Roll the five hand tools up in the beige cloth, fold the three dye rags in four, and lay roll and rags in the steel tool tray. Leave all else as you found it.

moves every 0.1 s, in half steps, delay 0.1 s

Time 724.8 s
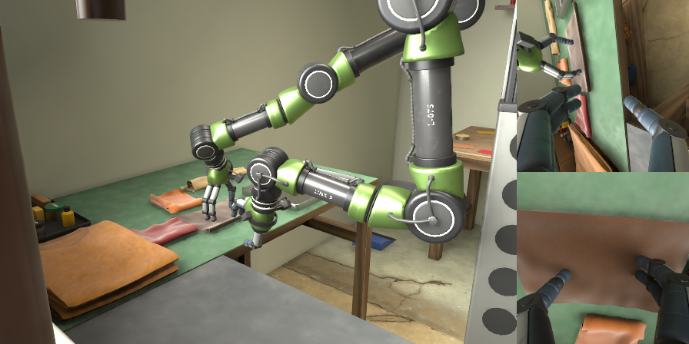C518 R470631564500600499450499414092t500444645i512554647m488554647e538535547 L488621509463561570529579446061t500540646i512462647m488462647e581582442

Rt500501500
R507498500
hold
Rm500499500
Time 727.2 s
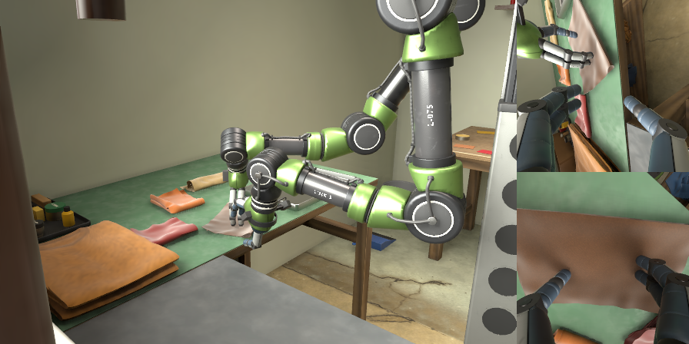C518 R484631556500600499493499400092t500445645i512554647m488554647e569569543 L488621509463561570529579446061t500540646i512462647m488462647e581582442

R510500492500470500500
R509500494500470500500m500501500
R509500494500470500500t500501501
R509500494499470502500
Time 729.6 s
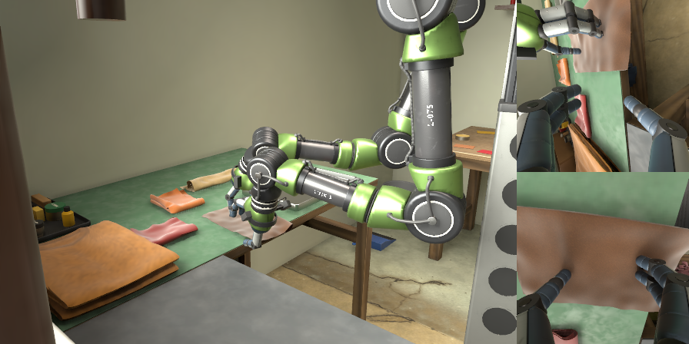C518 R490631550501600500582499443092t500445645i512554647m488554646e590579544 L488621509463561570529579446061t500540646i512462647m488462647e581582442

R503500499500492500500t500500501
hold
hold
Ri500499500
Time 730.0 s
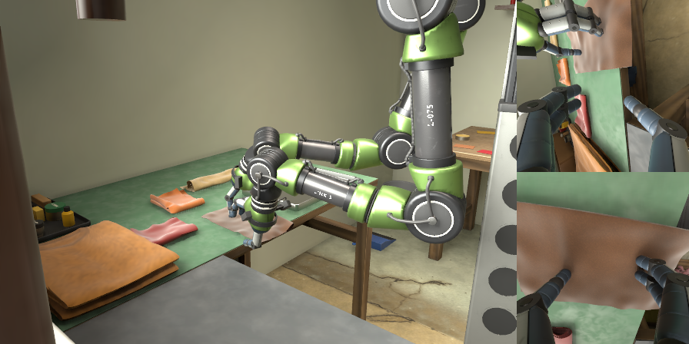C518 R490631550501600500585499447091t500445646i512554647m488554646e591579544 L488621509463561570529579446061t500540646i512462647m488462647e581582442

hold
Rt500501500i500498500m500498500 Lt500499500m500501500
R503494499t500510500i500490500m500489500
R503486499t500511500i500488500m500487500 L506500502
R507474497501500503500t500512500i500488500m500488500 L511500502
R512462496504500508500t500502500i500498500m500498500 L517502504498500499500
R527460492509500516500t500509499i500493500m500493500 L520504506499502497500
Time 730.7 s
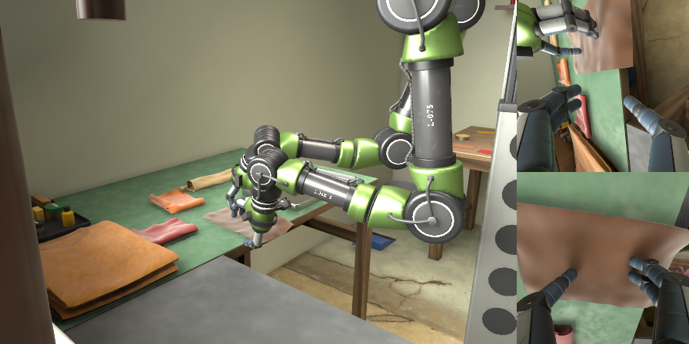C518 R490630550500600500585500447070t500455646i512543646m488542646e591579544 L489621509463561570529579446060t500539646i512462647m488462647e581582441

R541464487515500525500t500504500i500496500m500497500 L520506509498504496500
R551470482518500530500t500506500i500495500m500495500 L520506509498504496500
R555474480522500532500t500500501i500499500m500499500 L519506508496504495500
R556474478521500534500t500499500 L518508510496504495500
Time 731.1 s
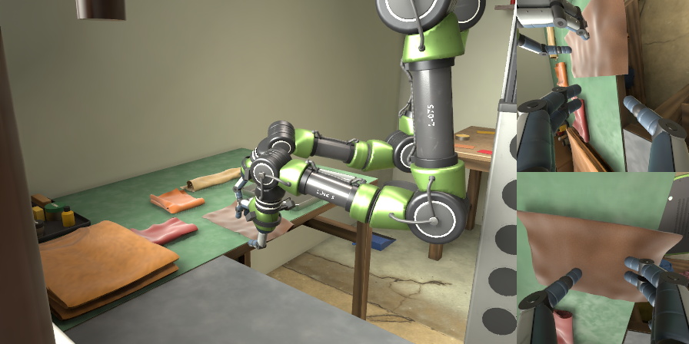C518 R495624549489599507584513447059t500461645i512538647m488538646e601582544 L492622510465563570529578444060t500539646i512462647m488462647e582582441

R556478478521500534500t500499500m500501500 L519508511496504495500
R556486478519500535500 L521508515496502495500
R555500477519500535500 L525508520496502495500
R556510475518498537500 L527508524495504494500
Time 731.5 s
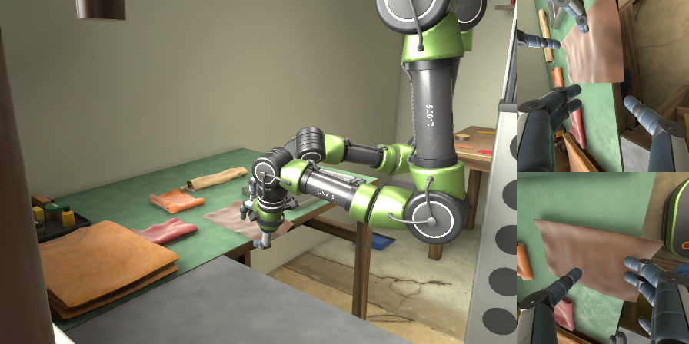C518 R504620545470594518579535450059t500461646i512538647m488538646e618584545 L495624512468565569530576442060t500539646i512462647m488462647e581582440

R554516474517498536500 L528508526495504494500
R554520471517498536500 L528508529495504494500
R553522473517498536500 L528508529496504495500
R547526474515498535500 L527512528496502495500
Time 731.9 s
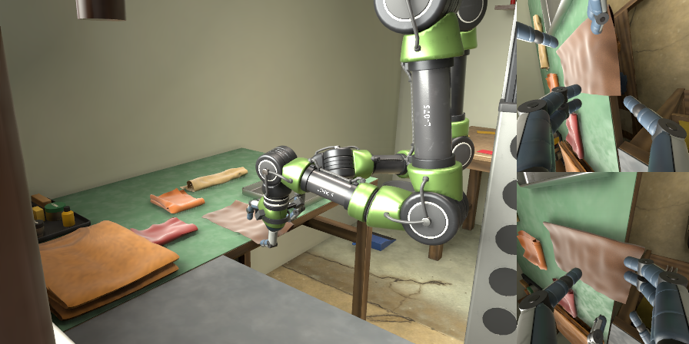C518 R512622541452583527570555455060t500461646i512538647m488538646e631583550 L499625516472568567532573439060t500539646i512462647m488462647e579583440

R538536480512498528500 L525522524498502496500
R526546487508498520500 L520534521498502496500
R513558495 L514544515
R504554498 L508542510
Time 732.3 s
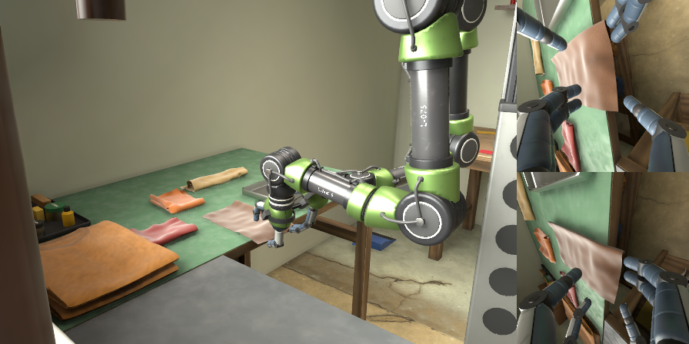C518 R518627538439572533560569460060t500461646i512538647m488538646e636582555 L503629520474570566533571438060t500539646i512462647m488462647e578583439

R500544500 L505536506
R500526500 L504522505
R502514501 L503510502
hold
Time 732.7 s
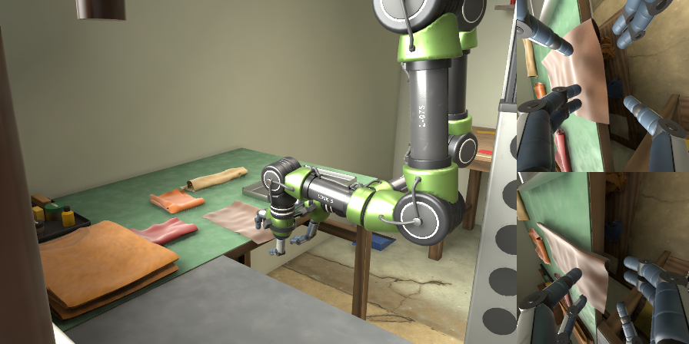C518 R518635538437570533559571461060t500461646i512538647m488538646e635582554 L504635522475571566533571437060t500539646i512462647m488462647e577583439

hold
hold
R499500502 L499500502
R495500504 L497500505
R490500508500502500500 L490502510
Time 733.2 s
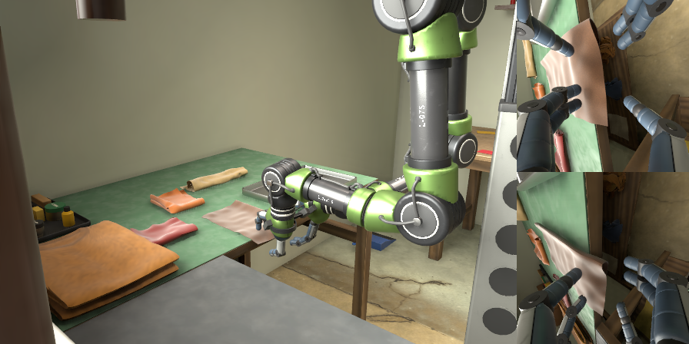C518 R518636538437571533559571461060t500461646i512538647m488538646e635582554 L504635522475571566533571437060t500539646i512462647m488462647e577583439

R485500511 L486502517
R481500516 L481502521
R479500520 L480500522
R479496520501500498500 L480496522
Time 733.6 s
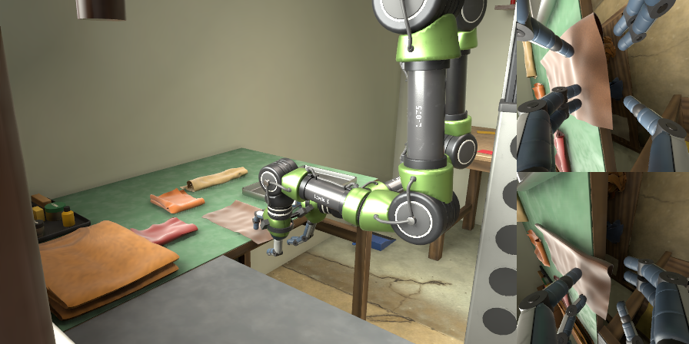C518 R516636540438571534559571460060t500461646i512538647m488538646e634583553 L502636525475571566533571437060t500539646i512462647m488462647e575583441

R480492518 L481492521
R485482514 L485484514
R492476509 L493476507
R498470503 L496470502
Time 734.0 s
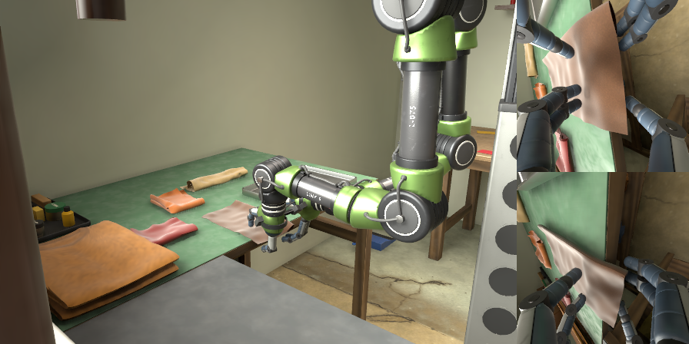C518 R513635543438571534559570460060t500461646i512538647m488538646e633583551 L499635528475571566533570437060t500539646i512462647m488462647e571584445

R502468501 L499466502
R502466501 L500466500
R500468500 L500468500
R500474500 L503474499
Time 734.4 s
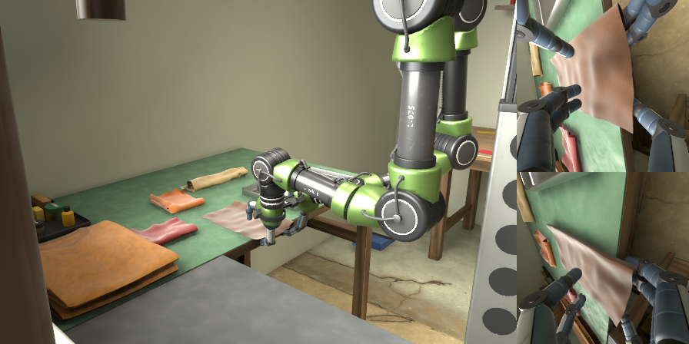C518 R512630543438571534559570461060t500461646i512538647m488538646e634583552 L498630529475571566533571437060t500539646i512462647m488462647e570584445

R501482498 L503482499
hold
hold
hold
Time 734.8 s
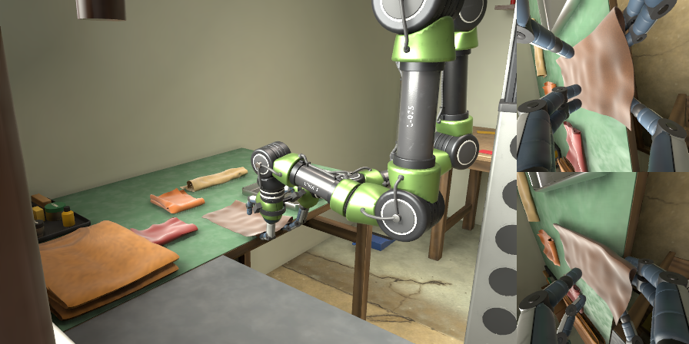C518 R512627543438571534559570461060t500461646i512538647m488538646e634583552 L498627529475571566533570437060t500539646i512462647m488462647e570584445

L500498500
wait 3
Rt500504500i500496500m500496500 L502500497t500496500i500504500m500504500
R504500498t500505500i500495500m500495500 L502502497t500495500i500505500m500505500
R504502498t500505500i500495500m500495500 L503502495t500495500i500505500m500505500
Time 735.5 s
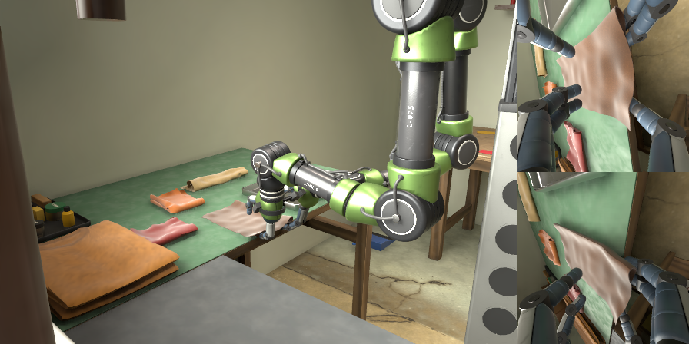C518 R512627543438571534559570461056t500463646i512536647m488536646e634583552 L498627529475571566533570437057t500537646i512463647m488464647e570584446

R506504499t500505500i500495500m500495500 L503504495t500495500i500505500m500505500
R506504499t500505500i500495500m500495500 Lt500495500i500505500m500506500
Rt500505500i500495500m500495500 L502504497t500494500i500505500m500506500
R505502496499500502500t500506500i500495500m500495500 L502502497t500494500i500505500m500506500
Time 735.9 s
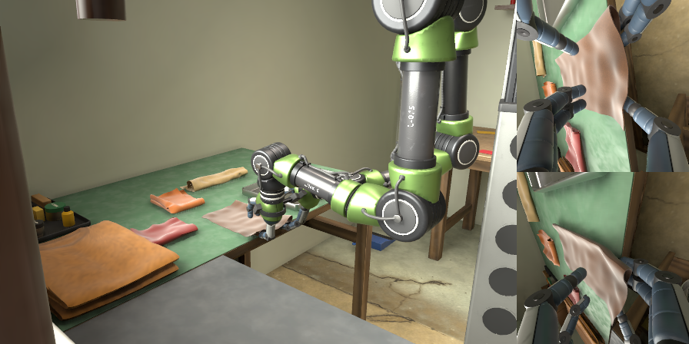C518 R513627543438571534559570460045t500469646i512531647m488531647e635582552 L498627528475571566533571437045t500531646i512469647m488470647e571584445

R505502496t500506500i500495500m500495500 L503502495t500494500i500505500m500506500
R505504496t500506500i500495500m500495500 L503502495t500494500i500505500m500506500
Rt500506500i500495500m500495500 L505502496t500494500i500505500m500506500
R504504498t500506500i500495500m500495500 L504504498502500501500t500494500i500505500m500506500
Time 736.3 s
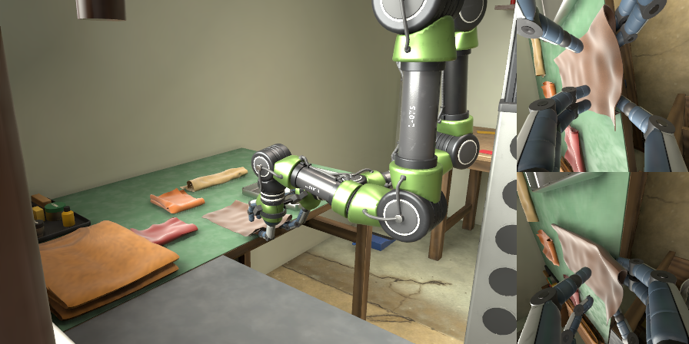C518 R513628543438571534559570460032t500476646i512525647m488525647e635582552 L499628527475571566533571437031t500524646i512475647m488477647e571584445

R506504499t500506500i500495500m500495500 L502504497t500494500i500505500m500506500
R507504497t500506500i500495500m500495500 L502504497t500494500i500505500m500506500
Rt500506500i500495500m500495500 L503502495t500494500i500505500m500506500
R505502496t500506500i500495500m500495500 L503502495t500494500i500505500m500506500
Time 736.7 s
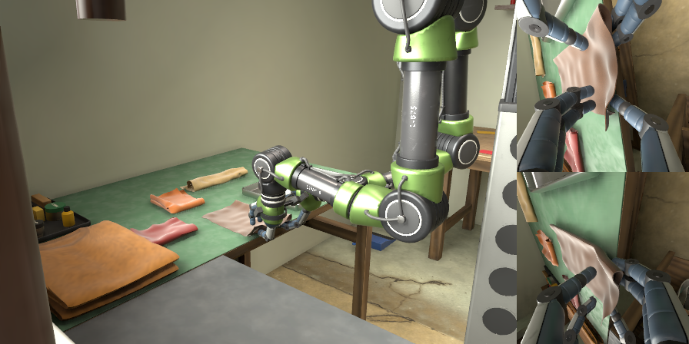C518 R514629543438571534559570460019t500483646i512519647m488519647e635582552 L499629527475570567533571438017t500517646i512480647m488484647e572584444

R504502498t500506500i500495500m500495500 L503502495t500494500i500505500m500506500
R504504498t500506500i500495500m500495500 L502504497t500494500i500505500m500506500
R506504499t500506500i500495500m500495500 L502504497t500494500i500505500m500506500
Rt500506500i500495500m500495500 L502504497t500494500i500505500m500506500
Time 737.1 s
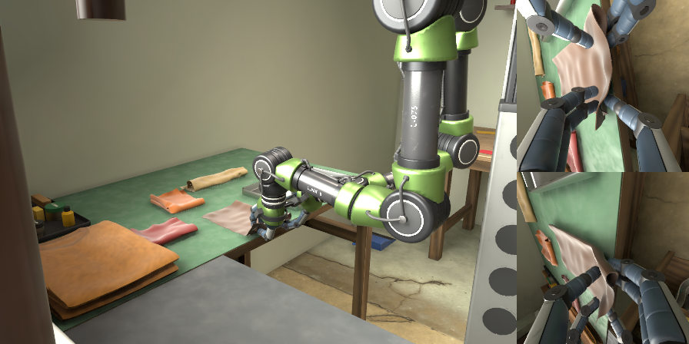C518 R514629542438571534559570460006t500490646i512514647m488514647e635582553 L499629526475570567533571438004t500510646i512486647m488491647e572584444

R506502499t500506500i500495500m500495500 L503502495t500494500i500505500m500507500
R504502498t500506500i500495500m500495500 Lt500493499i500506500m500508499
Ri500494500m500494500 Lt500497498i500506499
Rt500503499i500493499m500493499 Lt500497498i500507499m500505497
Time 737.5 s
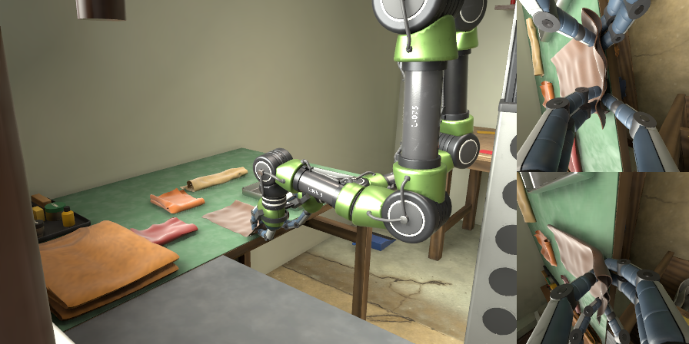C518 R515630542438571534559570460000t500494647i512511648m488510648e635582553 L499630526475570567533571438000t500508648i512490648m488493649e573583443

Ri500491499m500492499 Li500507499
Ri500496498m500492499 Li500507499m500504498
Rt500509496i500494497m500495497 Li500505499
Rt500516493i500489495m500490495 Lt500489495i500507496m500510496
Rt500522489i500484493m500486492 Lt500483491i500511494m500515493
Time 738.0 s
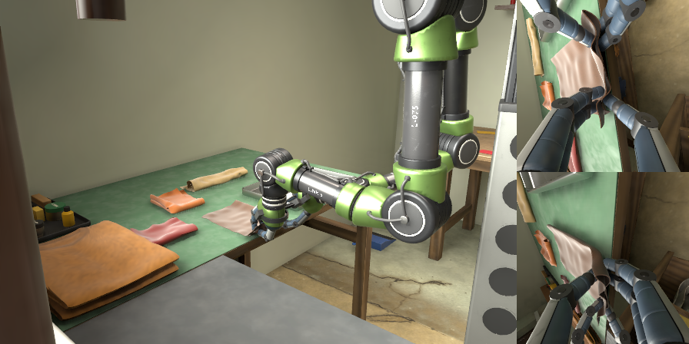C518 R515630542438571534559570460000t500493647i512509648m488507648e635582553 L499630526475570567533571438000t500509647i512494648m488493648e573583443

Rt500522488i500482492m500483492 Lt500478488i500515492m500518491
Lt500479489
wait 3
R501494503 L499496502
R498488503498500499500 L498490503501498498500
